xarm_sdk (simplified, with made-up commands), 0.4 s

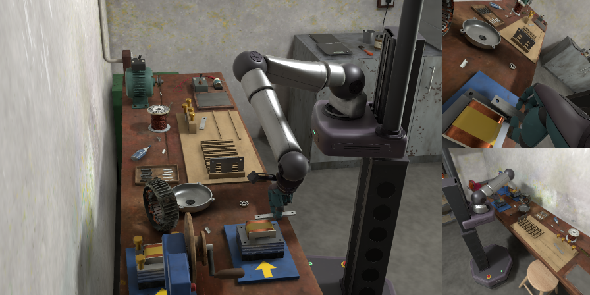R 282 338 89, -2 11 -99, 17 -98 -11, 7, tips 18 31 107, 18 61 108, 6 45 63, -10 43 56, -22 42 51. Base. Camera 387 1650 994, 4 -89 -46, -100 -5 2
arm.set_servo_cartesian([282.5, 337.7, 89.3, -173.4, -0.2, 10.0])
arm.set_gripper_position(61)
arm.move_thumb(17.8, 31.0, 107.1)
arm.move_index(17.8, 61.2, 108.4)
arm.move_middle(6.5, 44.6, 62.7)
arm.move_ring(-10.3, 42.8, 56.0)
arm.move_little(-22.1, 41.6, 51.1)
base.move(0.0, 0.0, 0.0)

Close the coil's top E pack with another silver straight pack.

arm.set_servo_cartesian([285.5, 340.2, 65.2, -169.4, -0.4, 11.0])
arm.set_gripper_position(55)
arm.move_thumb(17.9, 30.0, 107.1)
arm.move_index(17.8, 62.2, 108.5)
arm.move_middle(6.5, 44.7, 62.7)
arm.move_ring(-10.5, 43.1, 56.4)
arm.move_little(-21.8, 41.6, 51.2)
base.move(0.1, -0.1, 0.0)
